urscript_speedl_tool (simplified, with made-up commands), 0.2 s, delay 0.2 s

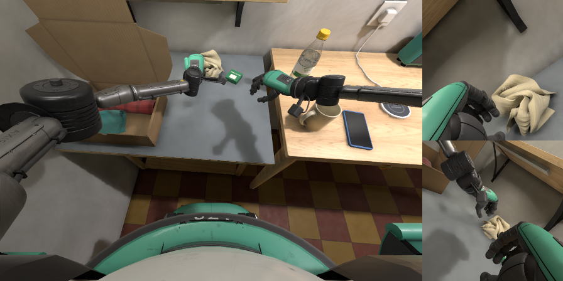R 166 440 407, -28 92 28, -65 -39 65, 20, tips 15 30 125, 21 64 126, 4 64 125, -13 65 121, -28 67 109. L -48 489 594, 0 84 54, 0 54 -84, 23, tips 15 -29 124, 21 -66 125, 4 -67 125, -13 -67 122, -27 -69 110. Base. Head 0 55. Camera 542, 0 89 45, 100 0 0

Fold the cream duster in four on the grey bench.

right: speedl(in_tool([0.000, 0.000, 0.000, 0.00, 0.00, 0.00]), a=5)
right: rq_move(201)
right: set_thumb([0.000, 0.000, 0.000])
right: set_index([0.000, 0.000, 0.000])
right: set_middle([0.000, 0.000, 0.000])
right: set_ring([0.000, 0.000, 0.000])
right: set_little([0.000, 0.000, 0.000])
left: speedl(in_tool([0.002, -0.020, 0.021, -0.06, 0.01, 0.01]), a=5)
left: rq_move(190)
left: set_thumb([0.000, 0.000, 0.000])
left: set_index([0.000, 0.000, 0.000])
left: set_middle([0.000, 0.000, 0.000])
left: set_ring([0.000, 0.000, 0.000])
left: set_little([0.000, 0.000, 0.000])
set_base([0.000, 0.000, 0.00])
set_head([0.00, 0.00])
